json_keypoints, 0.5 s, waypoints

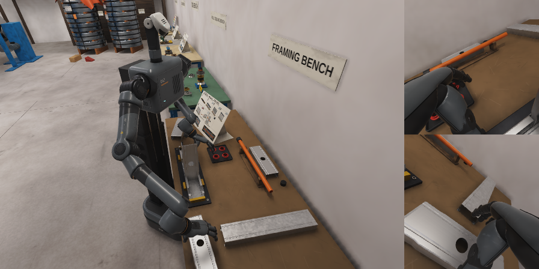R 540 -458 90, 0 2 -100, 72 69 1, 96, tips 17 -18 119, 30 111 121, 6 112 122, -19 112 119. L 298 36 107, 19 -25 -95, -83 -55 -2, 96, tips 17 18 120, 30 -111 121, 6 -112 122, -18 -112 118. Base. Camera 809 -873 984, -41 71 -57, 88 47 -3
{"right": {"points": [540.2, -460.5, 209.8, 497.7, -498.6, 89.3, 581.6, -418.4, 90.3], "thumb": [17.0, -17.5, 119.1], "index": [29.6, 111.4, 120.9], "middle": [5.6, 112.1, 122.0], "ring": [-18.5, 112.3, 118.5]}, "left": {"points": [274.5, 65.3, 221.0, 249.3, 3.5, 105.7, 345.8, 67.7, 108.4], "thumb": [17.3, 18.0, 119.6], "index": [29.6, -111.1, 121.1], "middle": [5.6, -112.3, 122.2], "ring": [-18.5, -111.9, 118.1]}, "base": [0.0, 0.0, 0.000]}

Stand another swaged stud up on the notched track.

{"right": {"points": [537.7, -457.9, 159.2, 496.4, -498.0, 39.0, 580.2, -417.8, 39.5], "thumb": [17.1, -18.3, 119.3], "index": [29.6, 111.5, 121.2], "middle": [5.6, 111.7, 122.1], "ring": [-18.1, 111.5, 118.4]}, "left": {"points": [274.4, 65.5, 221.0, 249.1, 3.6, 105.7, 345.6, 67.9, 108.4], "thumb": [17.4, 18.3, 119.5], "index": [29.6, -110.6, 121.7], "middle": [5.6, -111.6, 122.8], "ring": [-18.0, -112.0, 118.0]}}
